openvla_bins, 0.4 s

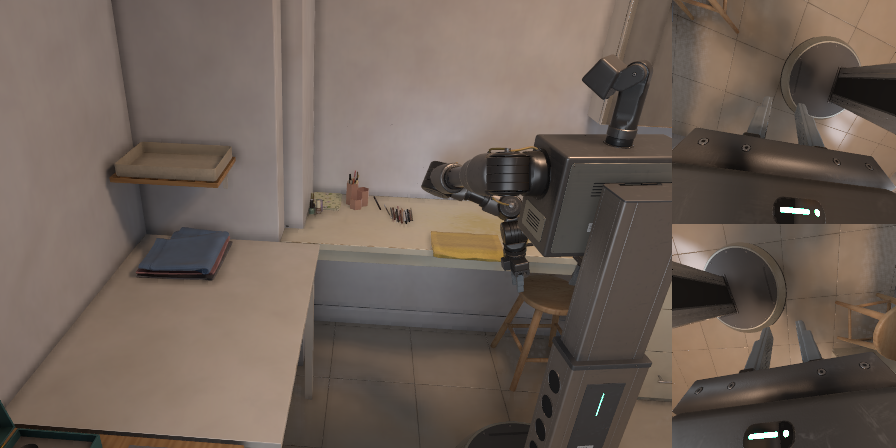R 806 206 1804, -26 87 42, -7 -45 89, 33. L 607 203 1795, 22 86 46, 7 46 -88, 33. Base. Camera 1062, 3 -89 -46

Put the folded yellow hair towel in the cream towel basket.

127 152 140 128 128 128 77 127 152 140 128 128 128 77 128 128 128
